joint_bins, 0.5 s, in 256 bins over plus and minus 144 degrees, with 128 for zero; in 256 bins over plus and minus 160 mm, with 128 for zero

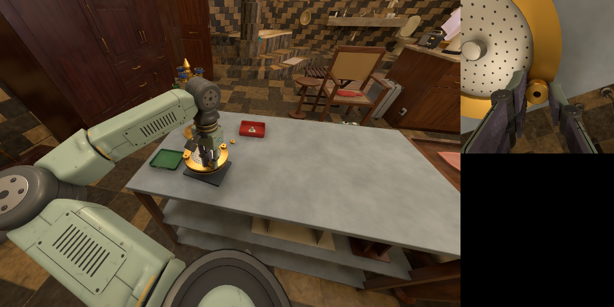R joints -68 101 71 120 70 101 162, 614 44 121, -1 0 -100, -61 -80 0, 23. Torso joints 590. Base. Head -3 44. Camera 238 -4 524, 72 -4 -69, -5 -100 0

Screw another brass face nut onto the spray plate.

128 128 128 128 128 128 128 70 128 128 128 128 128 128
